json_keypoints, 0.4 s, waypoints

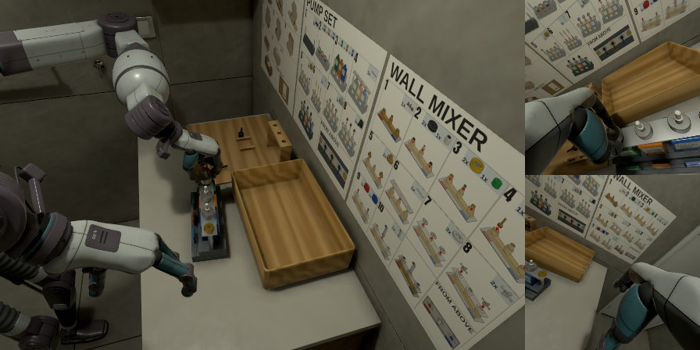R 612 -353 1211, 1 0 -100, 100 0 1, 119, tips 21 -14 152, 30 130 154, 6 130 154. L 692 78 1037, -2 1 -100, -93 -36 2, 13, tips 22 -34 153, 23 -82 155, 9 -54 81. Camera 765 -637 1711, 10 72 -69, 99 -11 2
{"right": {"points": [611.3, -353.4, 1330.9, 542.7, -353.1, 1210.4, 681.7, -352.9, 1211.4], "thumb": [21.3, -13.7, 151.9], "index": [29.9, 129.7, 153.6], "middle": [5.8, 130.3, 154.5]}, "left": {"points": [694.4, 77.0, 1156.7, 676.4, 72.5, 1037.0, 707.5, 84.4, 1036.5], "thumb": [22.3, -34.5, 152.8], "index": [22.8, -82.1, 155.0], "middle": [9.1, -54.2, 80.8]}}

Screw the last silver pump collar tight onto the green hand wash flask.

{"right": {"points": [612.4, -354.1, 1329.9, 542.9, -354.0, 1210.0, 681.9, -354.1, 1209.9], "thumb": [21.2, -13.5, 151.9], "index": [30.0, 129.5, 153.6], "middle": [5.7, 130.2, 154.5]}, "left": {"points": [694.6, 76.7, 1159.6, 684.1, 79.5, 1039.7, 702.4, 71.4, 1039.6], "thumb": [23.3, -46.3, 150.0], "index": [25.0, -69.4, 152.1], "middle": [9.1, -55.2, 79.4]}}
